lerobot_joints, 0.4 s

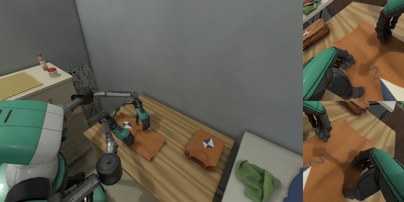R joints 104 -20 -95 75 56 -111 140, 471 185 27, 16 8 -98, 69 -72 5, 60, tips 15 9 124, 21 84 125, 4 84 125, -13 86 122, -28 87 109. L joints 99 60 -86 78 126 -69 -55, 582 257 30, -13 -13 -98, -37 93 -7, 60, tips 15 -9 124, 21 -84 126, 4 -84 126, -13 -85 122, -27 -87 109. Torso joints 127. Base. Camera 406 -407 812, 28 73 -63, 94 -34 3
{"right_j1.pos": 104.4, "right_j2.pos": -19.8, "right_j3.pos": -94.7, "right_j4.pos": 75.0, "right_j5.pos": 55.9, "right_j6.pos": -110.9, "right_j7.pos": 139.7, "right_grip.pos": 62, "right_thumb_x.pos": 15.3, "right_thumb_y.pos": 9.4, "right_thumb_z.pos": 124.4, "right_index_x.pos": 21.2, "right_index_y.pos": 84.3, "right_index_z.pos": 125.4, "right_middle_x.pos": 3.8, "right_middle_y.pos": 84.4, "right_middle_z.pos": 125.3, "right_ring_x.pos": -12.8, "right_ring_y.pos": 85.6, "right_ring_z.pos": 121.9, "right_little_x.pos": -27.6, "right_little_y.pos": 86.9, "right_little_z.pos": 109.1, "left_j1.pos": 99.2, "left_j2.pos": 59.9, "left_j3.pos": -85.5, "left_j4.pos": 78.4, "left_j5.pos": 125.8, "left_j6.pos": -69.2, "left_j7.pos": -54.9, "left_grip.pos": 63, "left_thumb_x.pos": 15.2, "left_thumb_y.pos": -8.9, "left_thumb_z.pos": 124.5, "left_index_x.pos": 21.3, "left_index_y.pos": -84.4, "left_index_z.pos": 125.6, "left_middle_x.pos": 3.8, "left_middle_y.pos": -84.3, "left_middle_z.pos": 125.7, "left_ring_x.pos": -12.7, "left_ring_y.pos": -85.2, "left_ring_z.pos": 121.8, "left_little_x.pos": -27.4, "left_little_y.pos": -87.0, "left_little_z.pos": 109.5, "t1.pos": 127.2, "forward.pos": 0.0, "left.pos": 0.0, "turn_left.pos": 0.0}

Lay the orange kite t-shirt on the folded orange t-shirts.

{"right_j1.pos": 103.6, "right_j2.pos": -19.9, "right_j3.pos": -95.3, "right_j4.pos": 75.0, "right_j5.pos": 55.4, "right_j6.pos": -110.4, "right_j7.pos": 140.0, "right_grip.pos": 62, "right_thumb_x.pos": 15.5, "right_thumb_y.pos": 9.7, "right_thumb_z.pos": 124.4, "right_index_x.pos": 21.2, "right_index_y.pos": 84.1, "right_index_z.pos": 125.4, "right_middle_x.pos": 3.8, "right_middle_y.pos": 84.2, "right_middle_z.pos": 125.3, "right_ring_x.pos": -12.8, "right_ring_y.pos": 85.7, "right_ring_z.pos": 122.0, "right_little_x.pos": -27.6, "right_little_y.pos": 86.9, "right_little_z.pos": 109.1, "left_j1.pos": 98.4, "left_j2.pos": 59.7, "left_j3.pos": -85.5, "left_j4.pos": 78.2, "left_j5.pos": 125.6, "left_j6.pos": -68.6, "left_j7.pos": -55.5, "left_grip.pos": 62, "left_thumb_x.pos": 15.2, "left_thumb_y.pos": -9.2, "left_thumb_z.pos": 124.5, "left_index_x.pos": 21.3, "left_index_y.pos": -84.2, "left_index_z.pos": 125.6, "left_middle_x.pos": 3.8, "left_middle_y.pos": -84.4, "left_middle_z.pos": 125.7, "left_ring_x.pos": -12.7, "left_ring_y.pos": -85.0, "left_ring_z.pos": 121.8, "left_little_x.pos": -27.5, "left_little_y.pos": -87.1, "left_little_z.pos": 109.4, "t1.pos": 127.2, "forward.pos": 0.0, "left.pos": 0.0, "turn_left.pos": 0.0}
